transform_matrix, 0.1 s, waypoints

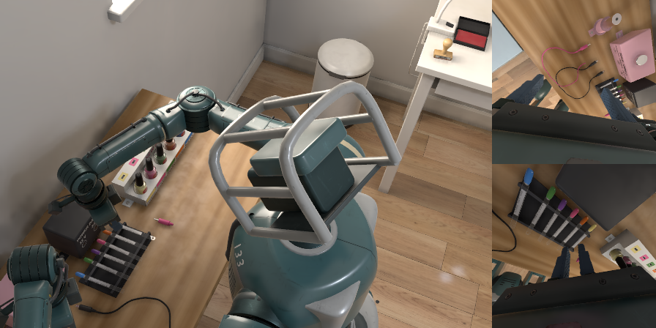R 471 -70 98, -16 -19 -97, 77 -64 0, 17. L 389 227 245, -1 -1 -100, 71 -70 0, 110. Base. Camera -20 518 1234, 19 -60 -78, -94 -35 5
right matrix: 0.619 0.769 -0.160 0.471 0.746 -0.639 -0.185 -0.070 -0.244 -0.005 -0.970 0.098; gripper: 0.017
left matrix: 0.700 0.714 -0.006 0.389 0.714 -0.700 -0.005 0.227 -0.008 -0.001 -1.000 0.245; gripper: 0.110
base: 0.000 0.000 0.000

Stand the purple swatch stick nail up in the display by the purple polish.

right matrix: 0.736 0.646 -0.200 0.471 0.623 -0.763 -0.172 -0.062 -0.264 0.002 -0.964 0.095
left matrix: 0.700 0.714 -0.007 0.389 0.714 -0.700 -0.005 0.227 -0.008 -0.001 -1.000 0.244
